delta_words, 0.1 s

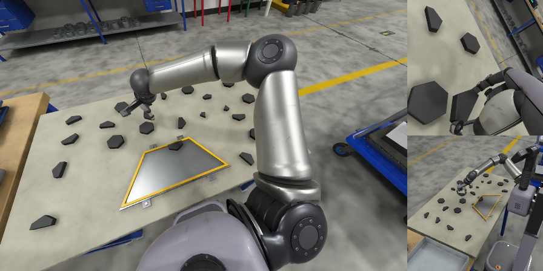R -221 411 362, 4 100 -4, -67 6 74, 34, tips 13 8 105, 13 70 106, 5 38 53, -9 36 47. Base. Head -21 58. Camera 471, 0 85 53, 100 0 0

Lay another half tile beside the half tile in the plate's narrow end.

R right 25 near 63 tipnear 2 ccw 31 tipright 2 close 15t500513499i501488499m500500500r500500500 B500500500 E500500
